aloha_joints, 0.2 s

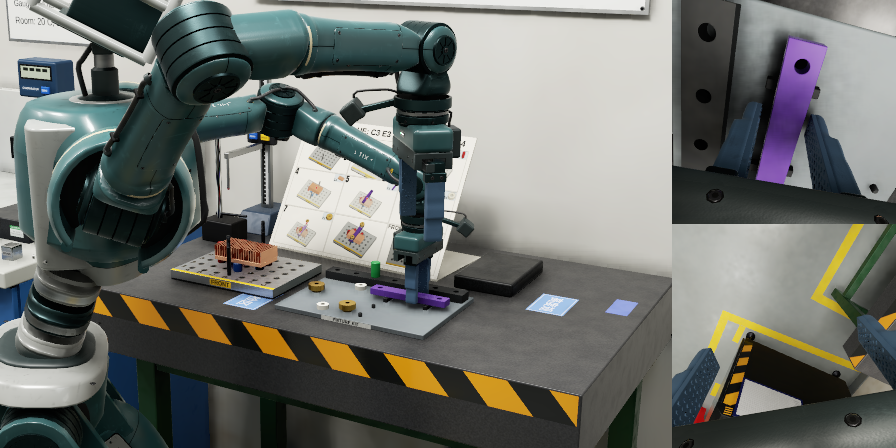R joints -20 135 31 102 -49 85 -150, 411 -304 322, 0 0 -100, 0 100 0, 110. L joints 94 32 -116 73 -79 68 -2, 553 221 31, 0 -1 -100, -65 -76 1, 34. Torso joints 362. Base. Camera 88 -1490 659, 17 95 -27, 98 -18 0
[1.637, 0.565, -2.021, 1.277, -1.379, 1.194, -0.043, 0.31, -0.350, 2.353, 0.540, 1.776, -0.849, 1.483, -2.617, 1.00, 0.362, 0.000, 0.000, 0.000]

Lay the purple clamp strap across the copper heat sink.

[1.639, 0.570, -2.022, 1.287, -1.386, 1.186, -0.036, 0.01, -0.350, 2.353, 0.540, 1.776, -0.849, 1.483, -2.617, 1.00, 0.362, 0.000, 0.000, 0.000]
